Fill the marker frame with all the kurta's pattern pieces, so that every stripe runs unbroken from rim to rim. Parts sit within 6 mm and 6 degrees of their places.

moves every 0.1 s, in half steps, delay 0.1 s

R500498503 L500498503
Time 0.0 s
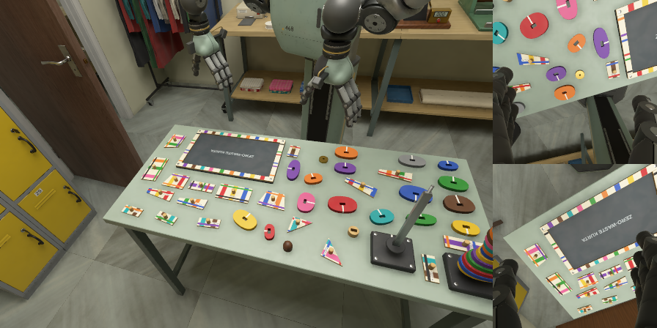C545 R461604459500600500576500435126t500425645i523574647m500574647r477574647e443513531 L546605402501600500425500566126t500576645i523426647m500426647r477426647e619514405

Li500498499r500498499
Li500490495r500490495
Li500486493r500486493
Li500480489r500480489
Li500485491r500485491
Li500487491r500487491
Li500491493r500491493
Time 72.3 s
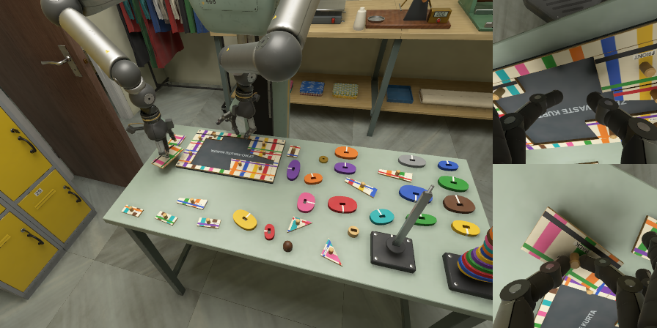C545 R413655427500600500482500598007t500487645i523578644m500511647r477578644e365544464 L482658449485599492577507437026t500523645i523402633m500479647r477398629e516560387

R558498520500534500500 L614502457504466499500i500494494e685476479
R554500522500532500500 L609500457504466499500e693460497
R551500521500530500500 L604500458503466500500e697452523
R549498518500528500500 L597500462503470500500i500496496e697454550
R549498518500530500500 L599498460504470499500e694454579
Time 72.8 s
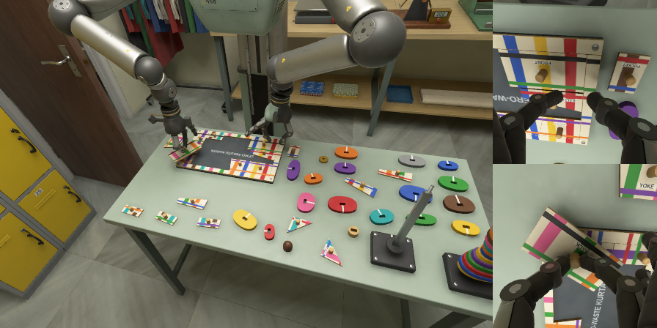C545 R430655433500600500517500599007t500487645i523578645m500511647r477578645e370548458 L515658435488599491595509470026t500523645i523401632m500479647r477398629e564553384

R550500520500530500500 L599498460504468499500e676454598
R550498520500530500500 L604500458504466499500e659456621
R550498520499530501500 L606500459504466499500
R551500521499532501500 L609500459504464499500i500496496
R555500523500536500500e543508467 L613498458504464499500e585482644
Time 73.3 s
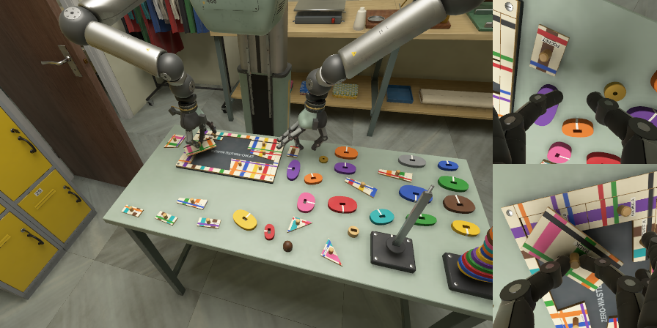C545 R444655437500600500544500590007t500487645i523578645m500511647r477578645e379554451 L542658423491599492600509500026t500523645i523402633m500479647r477398629e611541413

R558498523500536500500e552494459 L619498456506462498500e554476612
R557498522500536500500e553500463 L623498455506462495500e532468576
R556500520500536500500e559498464 L619498450504462496500i500496496
R557500522499536499500e563496465 L616498450504462496500
R558498523499536499500e560502471 L619498453504460496500
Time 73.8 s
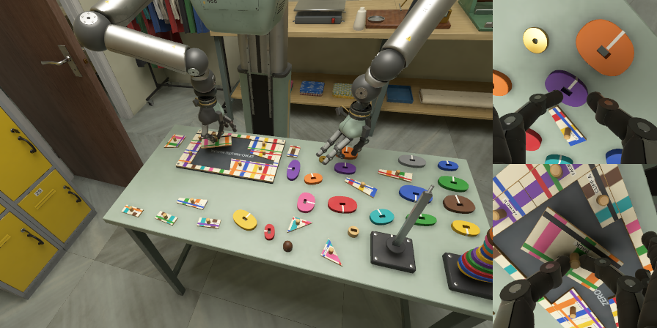C545 R459655443500600500571500570007t500487645i523578645m500511647r477578645e392555442 L574658411495600495594506535026t500523645i523402633m500479647r477398629e625535442

R554498522500534500500e561498472 L612498457506464498500
R547500520500530500500e561494475 L601496460504468496500i500496496
R536506516500524500500 L583498466504472496500i500494494
R526516511500518500500 L562500474503478497500
R512526508499510499500 L538508485501486499500
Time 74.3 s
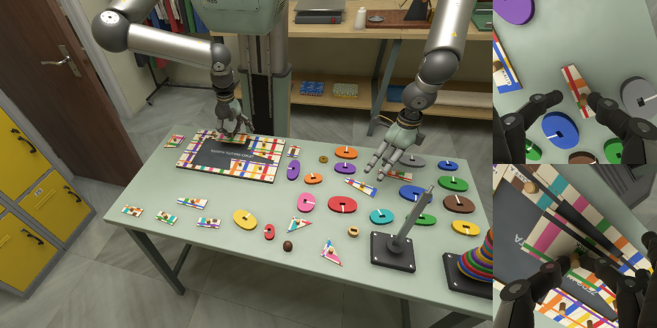C545 R473656448500600500588500547007t500487645i523578645m500511647r477578645e408555435 L603658399499600499578501563026t500523645i523402633m500479647r477398629e627533448

R505528506 L520512493500494497500i500496496
R500518503 L507506499500498497500
R500504503500500500500 L501500501
L500498503
hold
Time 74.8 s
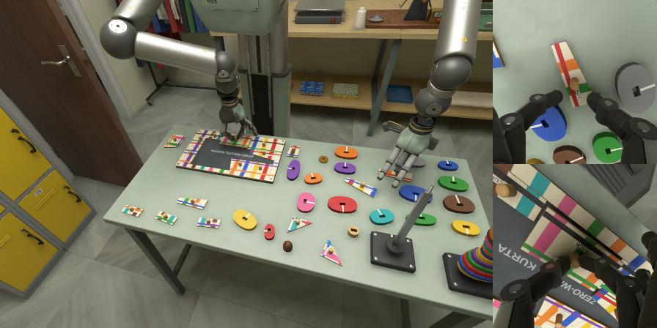C545 R475661449500600500591500543007t500487645i523578645m500511647r477578645e410559435 L609660396500600500573500568026t500523645i523401633m500479647r477398629e626534445

R499498501 Li500496496
hold
R496498501 L496498504
R494498502
L496498504i500496496
hold
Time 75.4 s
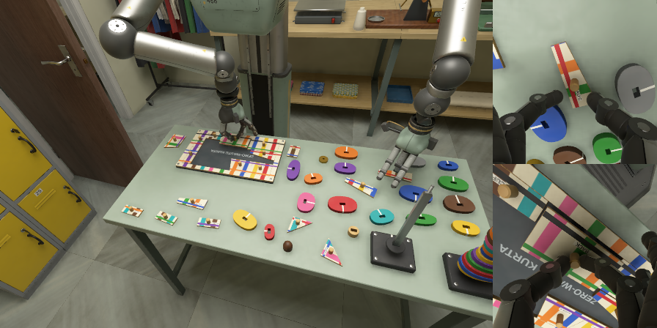C545 R475661448500600500591500543007t500487645i523578645m500511647r477578645e409559435 L609660396500600500573500568026t500523645i523402633m500479647r477398629e626534445

R500500503
hold
L499504501t500496500m500503500
R499502501503500495500 L497516503t500494500m500505500
R497506500505500493500 L496524504500498500500m500505500
R497510500 L497524503t500494500m500505500
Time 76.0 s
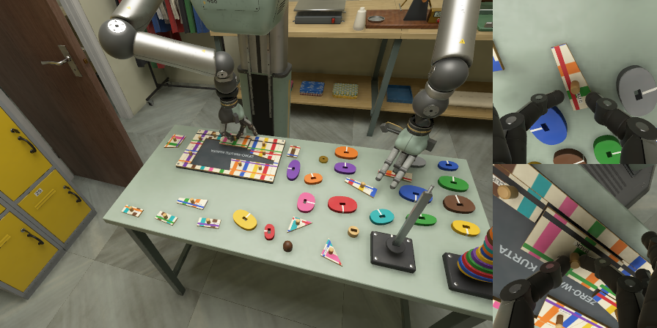C545 R475661449501600500590499543007t500487645i523578645m500511647r477578645e408559436 L608661397500600500573500568023t500521645i523402633m500480647r477398629e626534443

R500510503 L499518501t500494500m500505500
R502508506 L500508503t500494500m500505500
R505506506t500505498m500493497 L500502503t500494500m500505500
Rt500501500m500499500 Lt500498499m500502499
R501502504t500499500m500501500 Lt500496498i500497497m500507497r500502502
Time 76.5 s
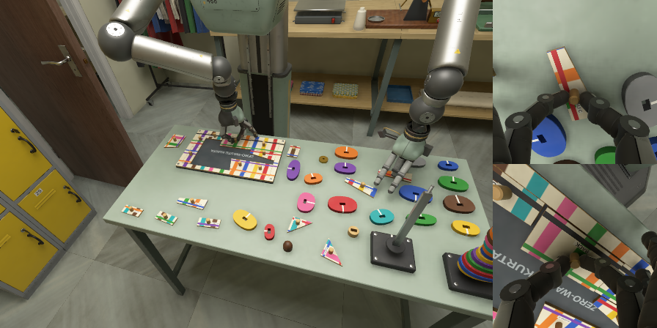C545 R475664449503600502590496543007t500487645i523578645m500511647r477578645e407561437 L608666397500600501573500569009t500513646i523402633m500487647r477398629e625535440

Rm500501500 Lt500493496i500500499m500512494r500504504
Rt500499500m500501500 L499498501t500492496i500503503m500514494r500506505
Rt500499500m500502500 Li500504503r500506505
R500500503t500495500i500502499m500505500r500502499 Li500504503r500506505
Rt500491500i500511494m500508500r500511494 Li500504503r500507505
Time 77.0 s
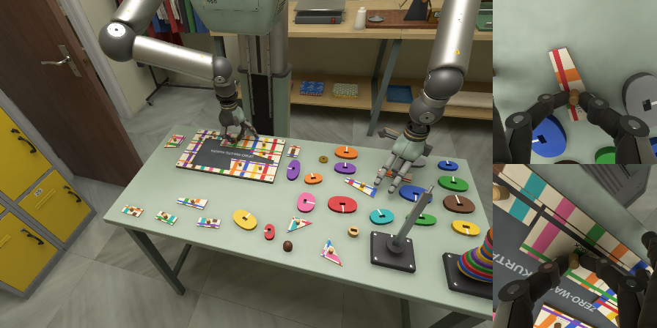C545 R475664449503600502590496543011t500485645i523578645m500513647r477578645e407561437 L608666397500600501573500569007t500512644i523406637m500488646r477403634e625535440

Rt500490500i500514492r500514492 Li500504503r500507505
Rt500491500i500517490r500517490 Lr500506504
Rt500493500 Lr500507504
R499492501i500508494r500508494 L497490503
R497476500500498500500i500506495r500506495 L497474503500502500500
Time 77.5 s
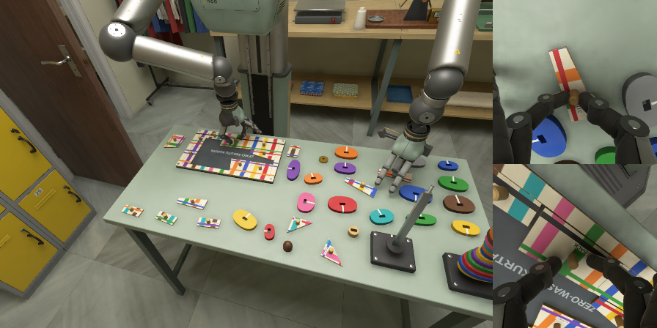C545 R476664449503600502590496543028t500475645i523596635m500521647r477596635e407561437 L608666397500600501573500569007t500512644i523411640m500488646r477412640e625535440

R495466494500494500500t500501500i500505496r500505496 L488460508500508500500r500505502
R488468484500486500500t500504500 L469456514500520500500
R476476467500476500500 L441462521500536500500r500505502
R463488447500462500500e475460499 L408474529500556500500
R453498432500452500500e473458500 L386484535500572500500
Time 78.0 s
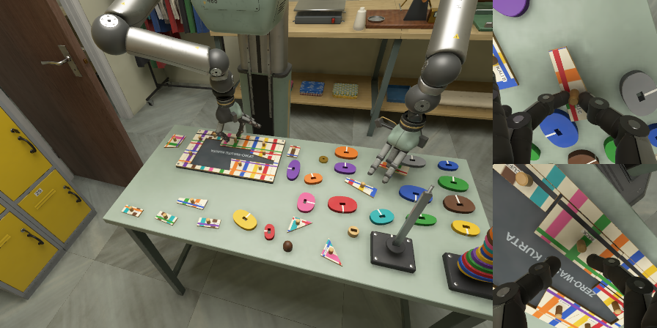C545 R473657445503600502585496552028t500476645i523602629m500521647r477602629e404555436 L601658399500600500582500557007t500512644i523411640m500488646r477420644e626533445

R449500425499448499500e477460502 L376492538500578500500
R450498426499446499500 L374498540500578500500
R450498426499446499500 L373500541500580500500
R450498426499446499500 L373500541500580500500
R449498425500446500500 L373498541501578501500
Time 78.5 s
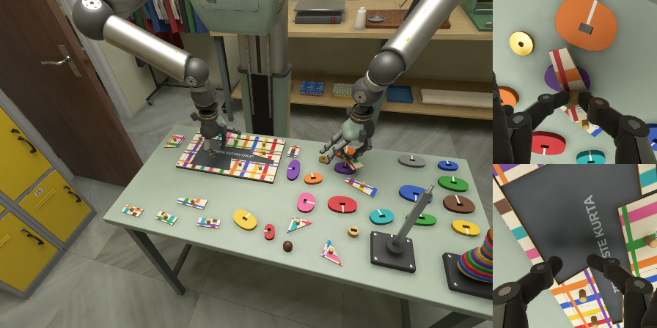C545 R460657425502600503552496585026t500477645i523602629m500521647r477602629e398545437 L568656409500600500599500488007t500512644i523411640m500488646r477421644e621537431

R449498425500446500500 L374498540501578501500e423540387
R450498426497446500500 L374498540500578500500
R450498426497446500500 L373496538500578500500
R448498426497446500500 L372498542500578500500
R449498425499444499500 L370498544500580500500
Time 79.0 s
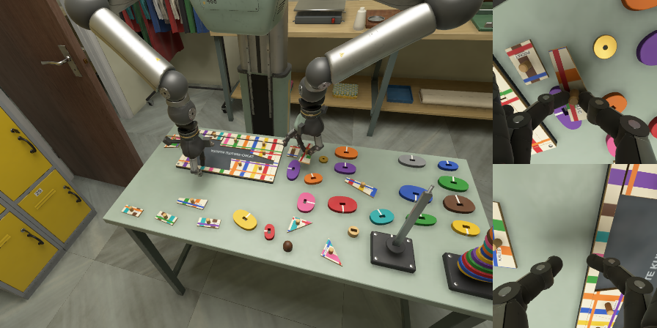C545 R448657406501600503509497600026t500477645i523602629m500521647r477602629e399538436 L538656418500600500571500429007t500512644i523411640m500488646r477421644e598548401

R450498426499446499500e517504493 L372498542500578500500e322536423
R452496428497446500500e514518495 L373498541500578500500e320526446
R452498428497446500500e519524494 L373498541499578501500e325518469
R452498428497446500500e526530493 L373496544501578501500e320492484
R454498434496450501500e530534492 L383496540500572500500e337482498
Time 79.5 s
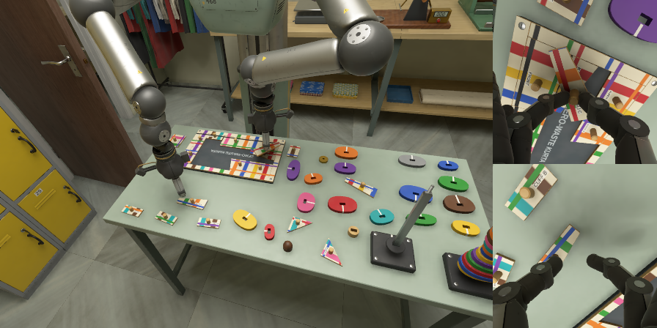C545 R433658383501600502454498589026t500477645i523602629m500521647r477602629e403539434 L500656429500600500496500400007t500512644i523411640m500488646r477421644e550558383

R458498438496454501500e537534491 L393500536500566500500e366492512
R466498453499462501500e543532491 L422508530500550500500
R479500465499472501500e540532497 L449516518500532503500
R489508478499482501500e537532496 L474526510500516503500
R494512490499492501500e528528499 L491526505500508500500
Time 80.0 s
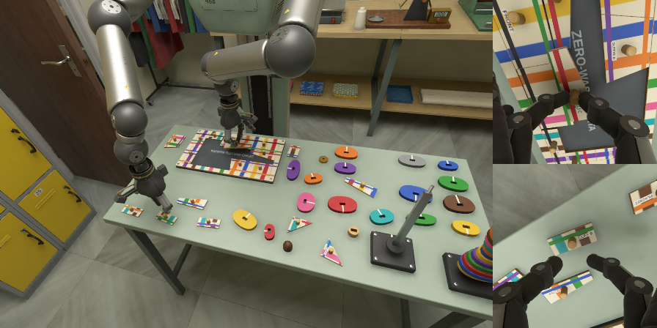C545 R423658368500600501424500566026t500477645i523602629m500521647r477602629e412547432 L476658437500600500446500416007t500512644i523411640m500488646r477421644e518557385

hold
L501502501
hold
hold
hold
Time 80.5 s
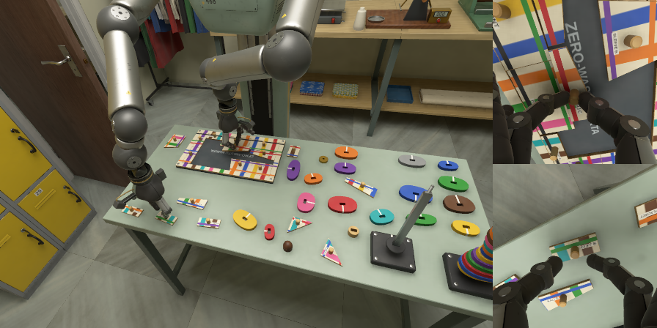C545 R422660366500600500422500563026t500477645i523602629m500521647r477602629e414550432 L475661438500600500443500418007t500512644i523411640m500488646r477421644e517559386

hold
R502498506
L501498501
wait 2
R501512504500498500500t500501500m500498500 L501502501
R502526506t500505500m500495500e522536504 L501506501500498500500
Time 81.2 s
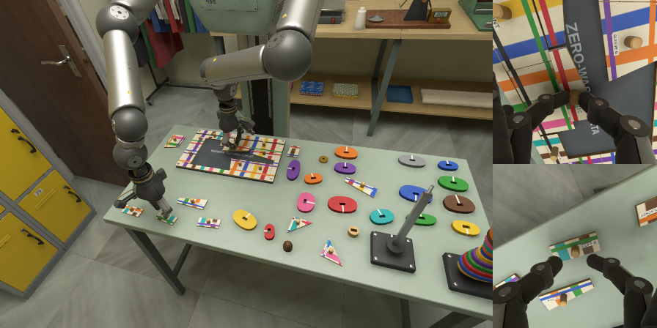C545 R422660366500600500422500563026t500477645i523602629m500521647r477602629e414550432 L475661437500600500443500418007t500512644i523411640m500488646r477421644e517559386

R504528507m500495500e524538506 L500510503
R501520507t500505500m500494500 L500510503
R498512504t500505500m500494500 L503508503
Rt500505500m500494500 L504506504t500495498m500511496r500501501
R501500504t500505500m500494500 L504504504t500498500m500504499r500501500
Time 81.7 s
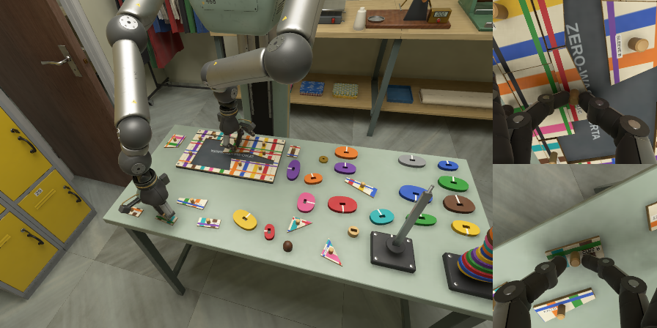C545 R422666367500600500422500562014t500482645i523602629m500514647r477602629e418556432 L475664438500600501444501417007t500512644i523411640m500488646r477421644e518561387

Rt500505500m500494500 L503502503t500501500m500499500r500500499
Rt500502499m500496498 L503502503r500499500
Rt500504498i500498502m500491495r500498502 Lm500499500r500499500
Rt500507496i500494505m500486493r500494505 Lt500501500m500499500
Ri500494505r500494505 Lt500503500m500497500
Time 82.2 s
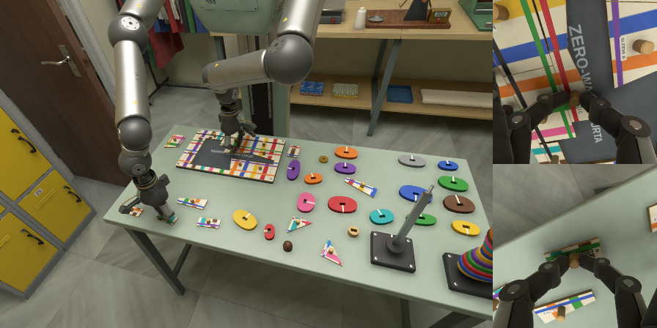C545 R422667367500600500422500562008t500485645i523602630m500511647r477602630e418557432 L476665438500600501444500417010t500514645i523411640m500487646r477421644e518562387

Rt500508497i500494505r500494505 Lt500508500i500496497m500493500r500492496
Ri500494505r500494505 Lt500510499i500491493r500486492
Ri500494505r500494505 Lt500507500r500486492
Ri500494504r500494504 Lt500503500i500494495r500487491
R501494504 L500496500i500495496m500499500r500489492
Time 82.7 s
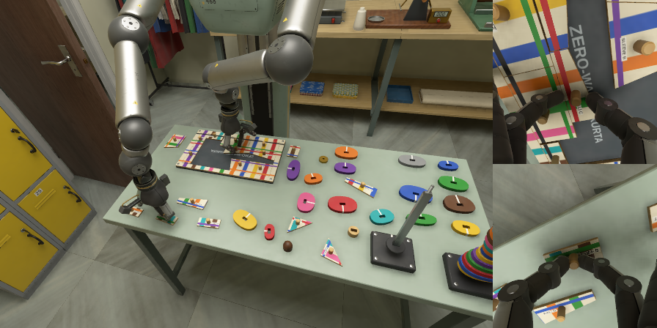C545 R422667367500600500422500562007t500486644i523593637m500510646r477593637e418557432 L476665438500600501444501417025t500522645i523407637m500480647r477409638e518562387

R501480507 L501480501i500491493
R502464511 L504466502500498500500i500490491r500495496
R506458527 L513466502500492500500i500492493
R514460549 L524474500499486501500i500496496
R524470578501498499500e415478528 L543486500500476500500i500497498
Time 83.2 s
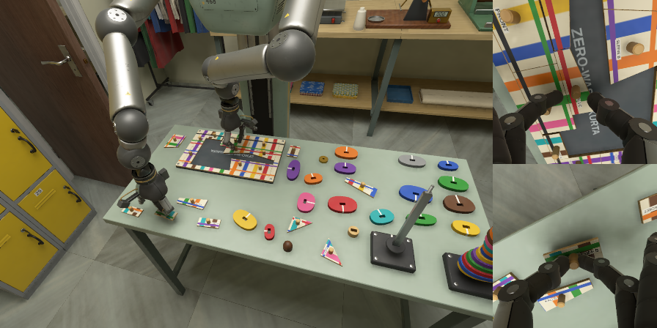C545 R423661369499600500422500562007t500486644i523585643m500510646r477585643e410550433 L477659438500600501446501416026t500523645i523401633m500479647r477398630e519558386

R534480601501496499500e413494537 L561496496500466500500
R539490616501494499500e424498535 L571500496500462500500i500496496
R541496619501494499500 L571500496500462500500
R544500622501494499500 L573500494500460500500i500498498
R543498620 L571498496499460499500
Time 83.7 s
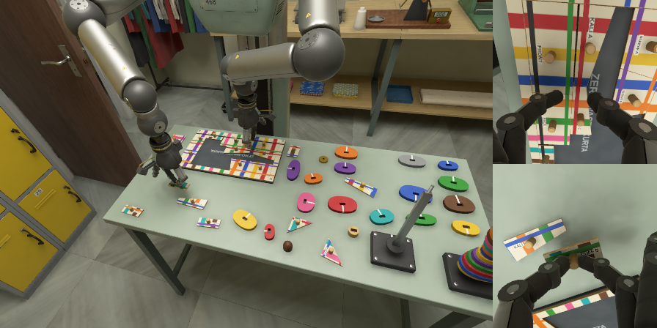C545 R431656394500600500420500559007t500486644i523585643m500510646r477585643e388546442 L493658436499600501473500404026t500523645i523398630m500479647r477398630e535559383

R541500619503496500500 L571500496499460499500
R540500620503494500500 L571500496500460500500e589490507
R540500617501494499500 L571500496500462500500
R539498616500496500500 L570498494500462500500
R539498613500496500500 L567500497500462500500
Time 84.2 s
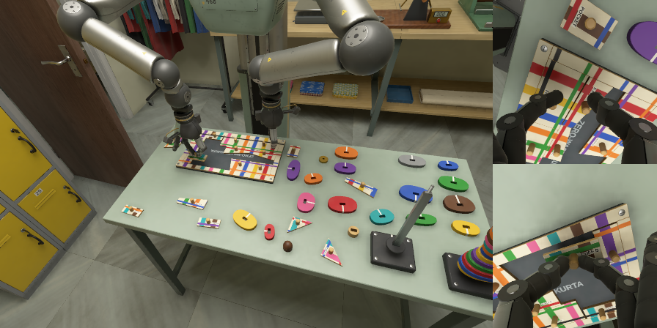C545 R442655426500600500417500556007t500486644i523585643m500510646r477585643e381549448 L512658435500600500511500401026t500523645i523397629m500479647r477398630e558557384

R534500604501494499500 L562498498500466500500
R528506582 L554498497500472500500e589490536
R521514562501498501500 L543500497500478500500e577496538
R511524536501498501500 L527508500500484500500e551504530
R505530517 L513514499500492500500e526506517
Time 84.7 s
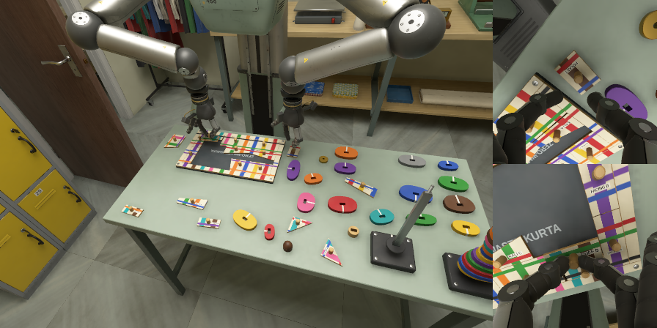C545 R451657450500600500415500553007t500486644i523585643m500510646r477585643e384556447 L528658433500600500540500408026t500523645i523397629m500479647r477398630e583555392

R498520507 L503510500e509504508
hold
R499500501 L500500503
L501500501500498500500
hold
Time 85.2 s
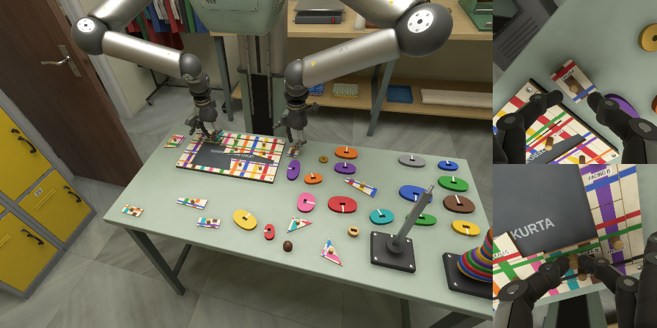C545 R451661452500600500415500552007t500486644i523585643m500510646r477585643e384559448 L529660433500600500543501410026t500523645i523397629m500479647r477398630e587556395

L500498503
hold
hold
R499500499
hold
R499498501
